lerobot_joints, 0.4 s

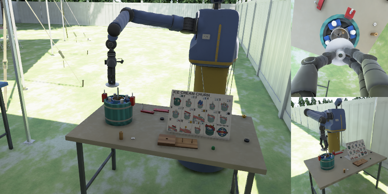R joints 109 55 -122 77 -75 13 88, 836 -615 313, 2 1 -100, 92 39 2, 18, tips 0 -20 176, 15 21 178, -15 20 178. Torso joints 782. Base. Camera 2351 190 822, -88 -32 -35, -34 94 1
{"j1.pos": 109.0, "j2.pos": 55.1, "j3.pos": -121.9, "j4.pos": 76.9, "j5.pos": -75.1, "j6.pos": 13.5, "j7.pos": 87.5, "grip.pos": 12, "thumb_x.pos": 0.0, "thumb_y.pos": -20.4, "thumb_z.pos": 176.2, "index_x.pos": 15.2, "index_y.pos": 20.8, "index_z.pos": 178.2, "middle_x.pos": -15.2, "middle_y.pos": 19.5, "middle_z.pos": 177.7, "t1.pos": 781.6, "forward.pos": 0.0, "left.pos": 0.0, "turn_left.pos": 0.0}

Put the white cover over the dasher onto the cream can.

{"j1.pos": 108.8, "j2.pos": 56.0, "j3.pos": -120.4, "j4.pos": 81.0, "j5.pos": -75.3, "j6.pos": 12.5, "j7.pos": 90.8, "grip.pos": 2, "thumb_x.pos": 0.0, "thumb_y.pos": -7.2, "thumb_z.pos": 171.1, "index_x.pos": 15.2, "index_y.pos": 8.2, "index_z.pos": 173.7, "middle_x.pos": -15.2, "middle_y.pos": 10.2, "middle_z.pos": 174.1, "t1.pos": 781.6, "forward.pos": 0.0, "left.pos": 0.0, "turn_left.pos": 0.0}
